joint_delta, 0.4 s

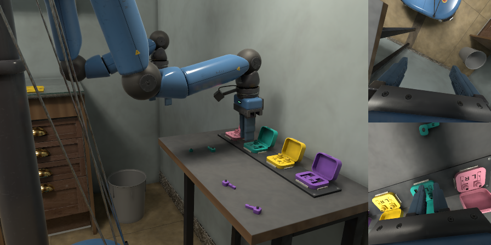R joints 4 10 92 -1 -99 11, 513 -249 49, 6 -2 -100, 25 97 0, 19. L joints -14 -2 116 0 -114 25, 400 136 95, 0 0 -100, -19 98 0, 94. Torso joints 726. Base. Camera -99 -914 358, 48 83 -29, 87 -50 1

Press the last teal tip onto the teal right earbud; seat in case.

R437363649495461919503 B500500500
